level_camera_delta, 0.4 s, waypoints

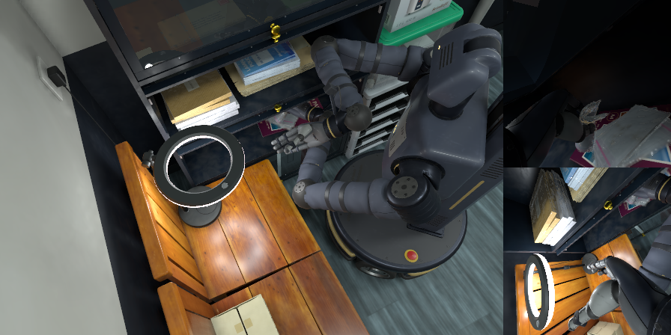R 13 813 512, -86 12 -50, -28 72 64, 96, tips 15 -12 123, 21 106 124, 4 106 125, -13 107 122, -28 104 102. L 58 1090 881, -39 79 48, 66 60 -45, 0, tips 15 -36 125, 16 -57 126, 7 -44 73, -10 -41 65, -22 -40 58. Camera 1552, -8 87 48, 100 9 0

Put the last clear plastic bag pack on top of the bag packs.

R500500500t500500500i500500500r500500500 L520525530500510483500t500497499i500504499m500500500r500500500l500500500
